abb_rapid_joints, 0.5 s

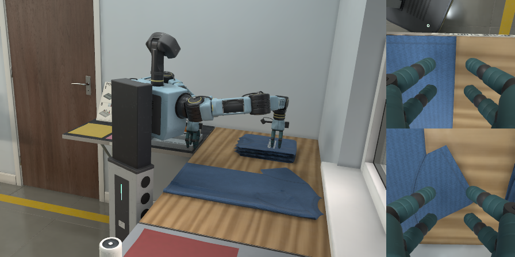R joints 111 60 -120 79 -78 81 168, 522 -411 158, 0 0 -100, 89 45 -1, 33, tips 19 -24 131, 19 25 132, -19 24 131, -19 -25 131. L joints 97 6 -103 117 91 -76 -44, 274 -53 116, 1 0 -100, 90 44 0, 32, tips 19 24 131, 19 -24 131, -19 -25 131, -19 25 131. Torso joints 692. Base. Camera -1143 -1256 779, 73 62 -30, 66 -75 5
T_ROB_R: MoveAbsJ [111.0,59.9,-120.3,78.9,-77.6,80.7,168.5], vmax, fine, tool0;
T_ROB_R: g_MoveTo 32.8;
T_ROB_R: Set_thumb [18.6,-24.1,130.9];
T_ROB_R: Set_index [18.6,25.0,131.6];
T_ROB_R: Set_middle [-18.6,24.3,131.2];
T_ROB_R: Set_ring [-18.6,-24.9,131.2];
T_ROB_L: MoveAbsJ [97.5,5.9,-102.7,116.9,90.8,-75.9,-43.7], vmax, fine, tool0;
T_ROB_L: g_MoveTo 32.4;
T_ROB_L: Set_thumb [18.5,24.2,131.0];
T_ROB_L: Set_index [18.6,-24.4,130.9];
T_ROB_L: Set_middle [-18.6,-24.9,131.1];
T_ROB_L: Set_ring [-18.6,24.7,130.9];
Set_torso [692.4];
Set_base [0.0,0.0,0.0];

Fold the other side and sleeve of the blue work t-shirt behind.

T_ROB_R: MoveAbsJ [97.3,51.7,-119.4,60.5,-73.9,71.8,158.8], vmax, fine, tool0;
T_ROB_R: g_MoveTo 33.2;
T_ROB_R: Set_thumb [18.6,-24.0,131.0];
T_ROB_R: Set_index [18.6,24.9,131.6];
T_ROB_R: Set_middle [-18.6,24.2,131.2];
T_ROB_R: Set_ring [-18.6,-24.8,131.2];
T_ROB_L: MoveAbsJ [92.8,2.3,-108.4,114.8,84.3,-72.2,-40.8], vmax, fine, tool0;
T_ROB_L: g_MoveTo 32.1;
T_ROB_L: Set_thumb [18.5,24.1,131.0];
T_ROB_L: Set_index [18.6,-25.0,130.9];
T_ROB_L: Set_ring [-18.6,25.3,131.0];
